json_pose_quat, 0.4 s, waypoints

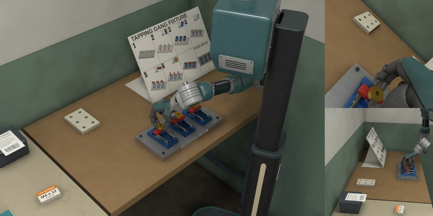R 300 24 81, 6 -2 -100, 95 -30 6, 25, tips 15 28 124, 24 68 125, 6 68 125, -10 40 66, -21 39 60. Base. Camera -168 1181 1159, 29 -73 -62, -93 -37 0
{"arm": {"position": [0.300, 0.024, 0.081], "rotation": [0.025, 0.805, 0.592, 0.019], "gripper": 0.025, "thumb": [0.015, 0.028, 0.124], "index": [0.024, 0.068, 0.125], "middle": [0.006, 0.068, 0.125], "ring": [-0.010, 0.040, 0.066], "little": [-0.021, 0.039, 0.060]}, "base": [0.000, 0.000, 0.000]}

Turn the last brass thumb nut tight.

{"arm": {"rotation": [0.024, 0.817, 0.576, 0.019], "gripper": 0.006, "thumb": [0.019, 0.062, 0.109], "index": [0.022, 0.050, 0.119], "middle": [0.005, 0.050, 0.117], "ring": [-0.010, 0.040, 0.063], "little": [-0.021, 0.039, 0.057]}}
